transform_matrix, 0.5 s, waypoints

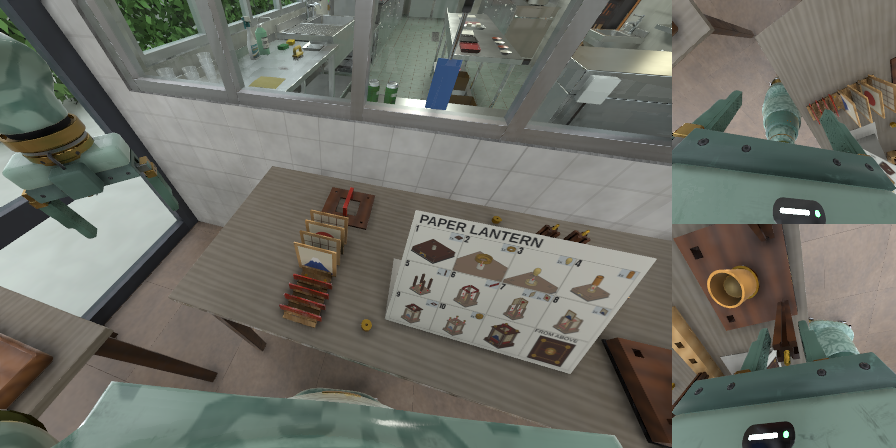R 158 -639 968, -1 -1 -100, -98 18 1, 40. L 349 364 1137, 0 0 -100, 57 -82 0, 110. Base. Camera 128 6 1412, 64 5 -77, 8 -100 0
right matrix: -0.176 -0.984 -0.014 0.158 -0.984 0.176 -0.006 -0.639 0.008 0.012 -1.000 0.968; gripper: 0.040
left matrix: 0.821 0.571 -0.002 0.349 0.571 -0.821 -0.003 0.364 -0.003 0.001 -1.000 1.137; gripper: 0.110
base: 0.000 0.000 0.000

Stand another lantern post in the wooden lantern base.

right matrix: -0.176 -0.984 -0.012 0.157 -0.984 0.176 -0.003 -0.639 0.005 0.011 -1.000 0.981; gripper: 0.042
left matrix: 0.821 0.571 -0.002 0.349 0.571 -0.821 -0.003 0.364 -0.003 0.001 -1.000 1.136
